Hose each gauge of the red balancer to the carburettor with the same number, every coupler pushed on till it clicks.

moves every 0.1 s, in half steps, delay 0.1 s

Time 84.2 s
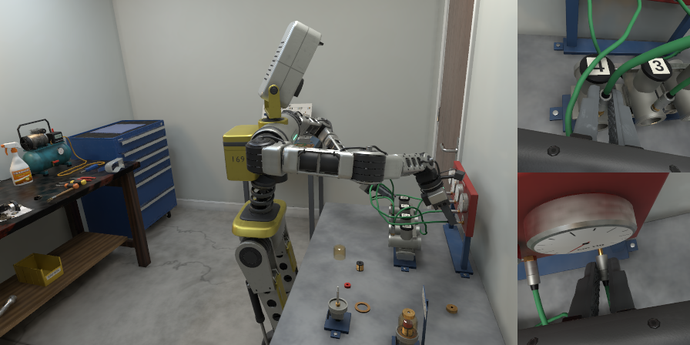C519 R645641510548587485469500405011e566577472 L623649580571550451443500418012e565594671

R512498496
hold
hold
hold
R516498496 L500520502502500504500
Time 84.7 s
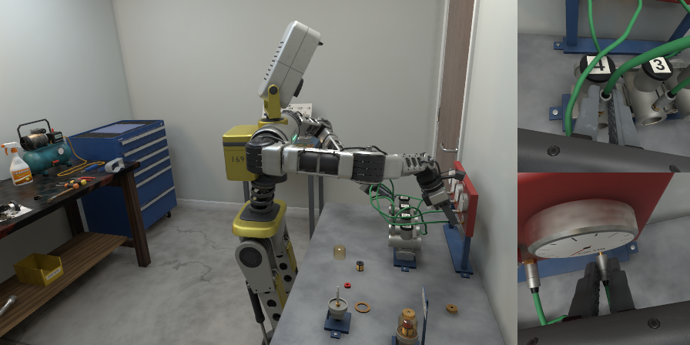C519 R646641509548586484469500405011e566577473 L623650580571550451443500418012e565595670

R524498492498500496500e502494508 L500528502504500506500
R530498490498500494500 L500534500
R536498488498500492500 L498542500504500508500
R538498488 L498546502504500510500
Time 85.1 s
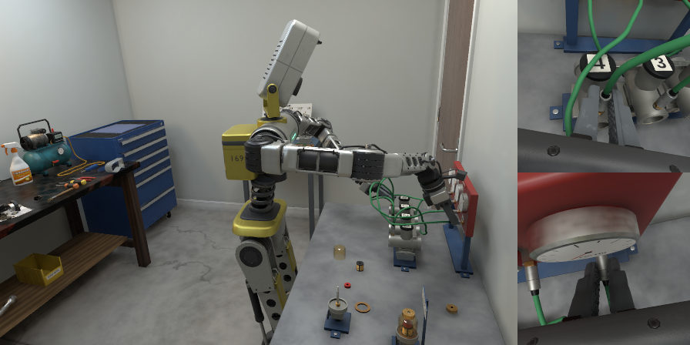C519 R647641509548586484469499405011e567577474 L623651580571550451443501418012e566595670

R536498488498500490500 L498550502
hold
R534498488 L498546502
R522498492500500494500 L498528500502500510500
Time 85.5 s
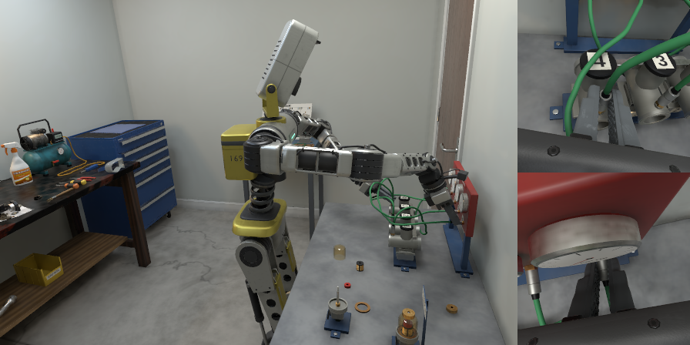C519 R648641509548586484469499405011e567577475 L623652580572550451443502418012e566596669

R510498496500500498500 L498512500500500506500
R500498500500500498500 L498500502500500504500
R492498502500500500500 L500492500500500502500
R490498502 L500490500
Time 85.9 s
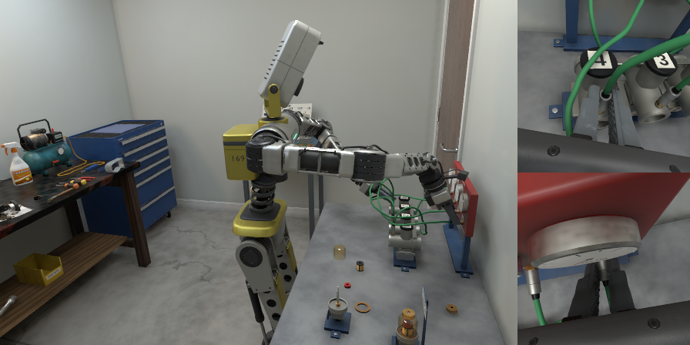C519 R648641509548586484469500405011e567577474 L624652580571551451443500418011e565595670

hold
hold
R496496500500500500500 L498498500500500500500
hold
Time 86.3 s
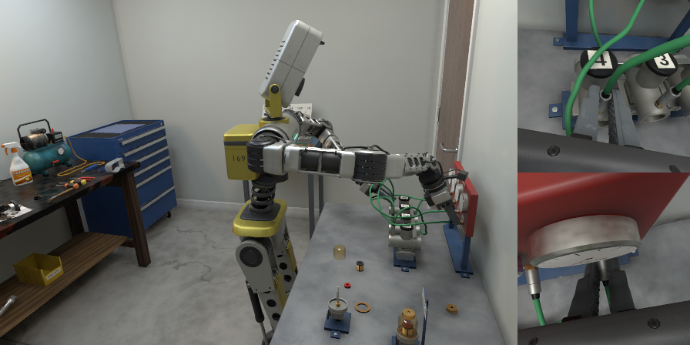C519 R648641509548586484469500405011e567577473 L624652580570552451443500418011e565595670

hold
hold
R498498500 L498498500
hold
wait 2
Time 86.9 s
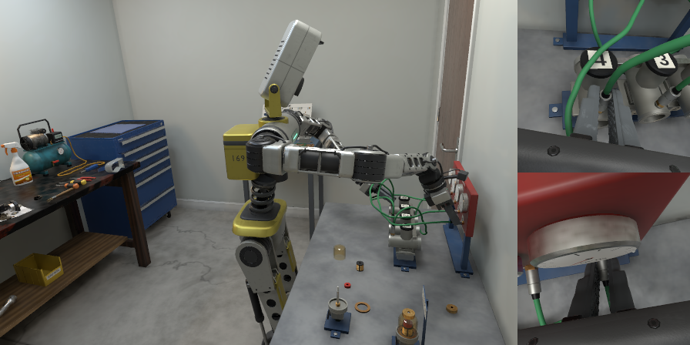C519 R648641509548586484469500405011e567577473 L624652580570552451443500418011e565595670

R498498500500500500529 L498498500500500500529
hold
hold
hold
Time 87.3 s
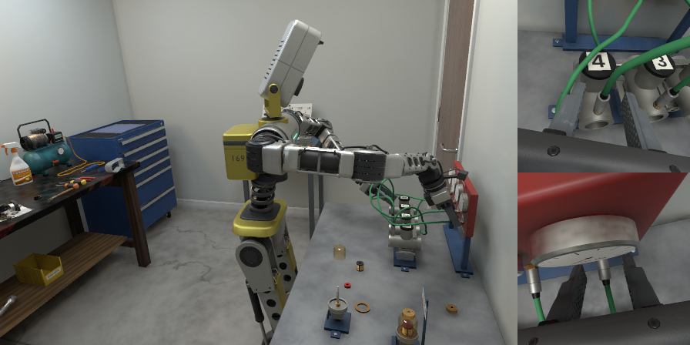C519 R647641509548586484469500405040e567577473 L623651579570551451442500418040e566595670

hold
R494494502 L494490504500500498500
R484484506 L488468510
R476474508 L480444516
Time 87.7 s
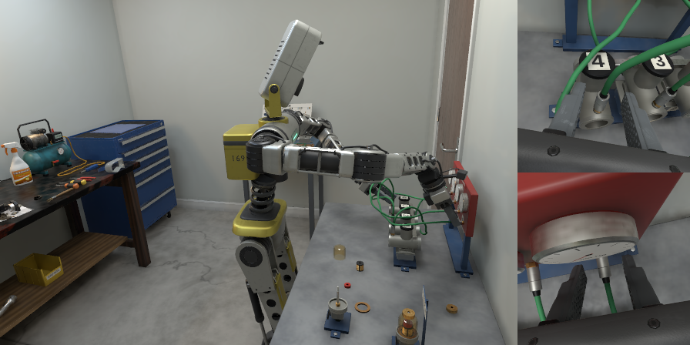C519 R647640509548586484469500405040e566576473 L623650580570551451442500418040e565595671

R472466506 L476426518
R466458504 L484414518
R458452506 L500406516502498502500
R456450506 L510414512506498510500
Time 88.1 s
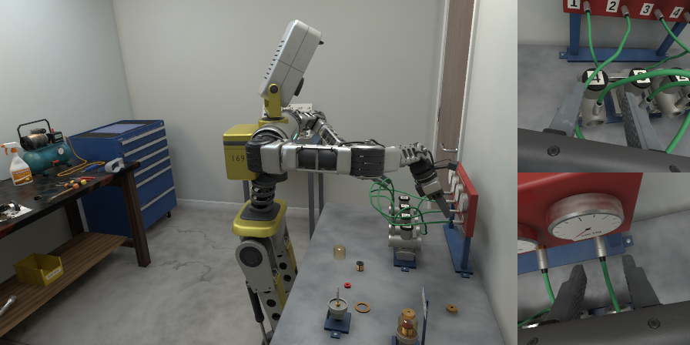C519 R640632511548586484469500405040e564572469 L619633584570551451443501418040e560586676

R454450504 L510428510512500520500
R452452504 L498442512516500526500
R450450504 L482458512520500528500
R450448504 L466468510520500530500
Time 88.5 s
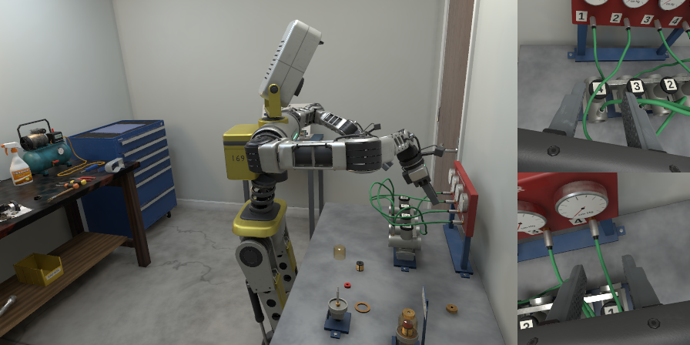C519 R629621512548586484469500405040e561566463 L619618587562566457443500418040e559578678

R448450504500500502500e480464482 L458470512520500532500
R450450504 L460468514522500532500
R452452504e488482492 L470468514522500530500e534476478
R460460504e484478488 L480472510518500528500
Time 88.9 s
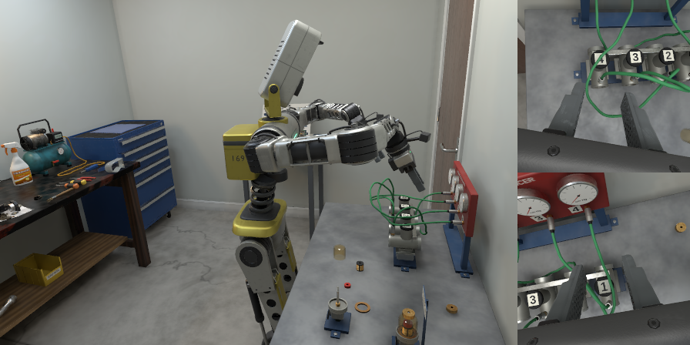C519 R618609513548586484469500405040e556558459 L611610589545584469443501418040e564575675

R470470502e486476492 L488478508514500522500
R480480502 L492484506510500516500
hold
hold
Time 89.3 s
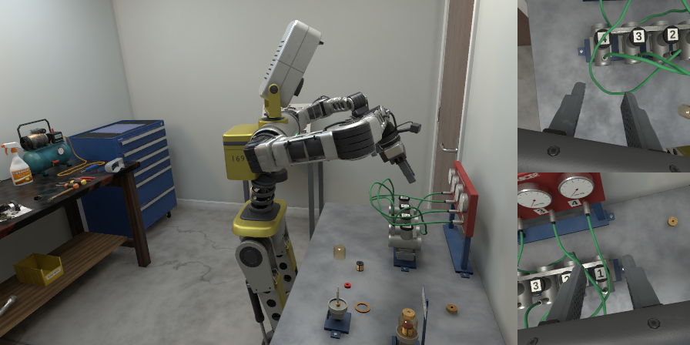C519 R612603513548586484469500405040e553555457 L609606591532592477443500418040e570571671

hold
hold
hold
hold
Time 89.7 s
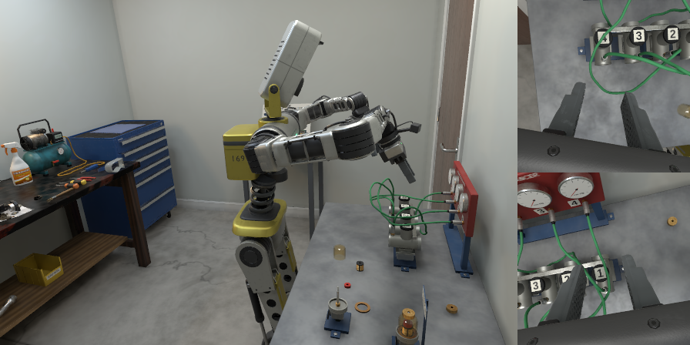C519 R612604513548586484469500405040e553555457 L609606591532592478443500418040e570571671

hold
hold
hold
hold
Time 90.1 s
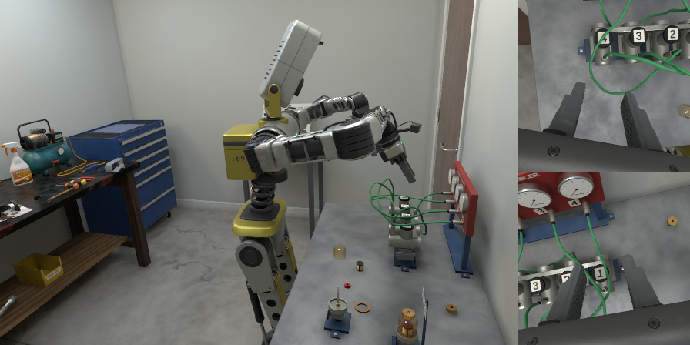C519 R612604513548586484469500405040e553555457 L609606591532592477443500418040e570571671

done
